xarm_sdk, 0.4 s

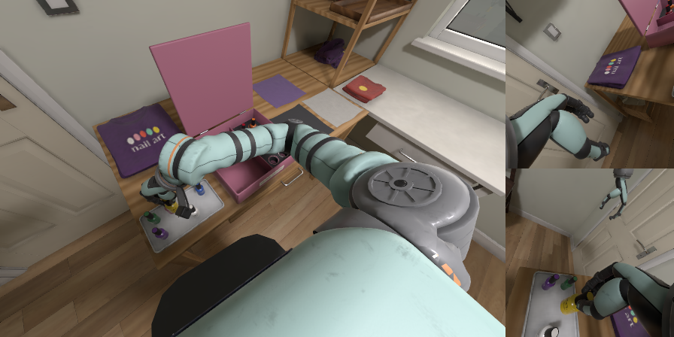R 351 45 172, 0 0 -100, 57 82 0, 10, tips 13 28 104, 18 50 105, 3 50 105. L 439 363 243, 0 0 -100, -97 26 0, 46, tips 13 -9 105, 17 -69 106, 4 -68 106. Base. Head -32 52. Camera 111 -37 591, 43 -33 -84, -52 -85 6
right.set_servo_cartesian([351.0, 44.6, 172.0, 179.9, -0.1, 144.9])
right.set_gripper_position(105)
right.move_thumb(12.8, 27.5, 104.1)
right.move_index(17.8, 50.1, 104.9)
right.move_middle(3.0, 50.0, 105.2)
left.set_servo_cartesian([438.5, 362.6, 242.6, 179.8, 0.0, -105.1])
left.set_gripper_position(490)
left.move_thumb(13.0, -9.5, 104.7)
left.move_index(17.5, -68.7, 105.6)
left.move_middle(3.6, -68.4, 105.5)
base.move(0.0, 0.0, 0.0)
head.move(-31.8, 52.2)

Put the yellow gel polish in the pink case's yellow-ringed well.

right.set_servo_cartesian([384.7, -29.8, 180.4, 180.3, -0.2, 142.8])
right.set_gripper_position(0)
right.move_thumb(14.6, 42.6, 98.8)
right.move_index(16.9, 40.0, 101.2)
right.move_middle(3.5, 45.1, 102.7)
left.set_servo_cartesian([438.5, 361.4, 243.1, 179.8, 0.0, -105.1])
left.set_gripper_position(483)
left.move_thumb(12.3, -9.8, 104.6)
left.move_index(17.2, -68.3, 105.7)
left.move_middle(3.7, -68.5, 105.5)
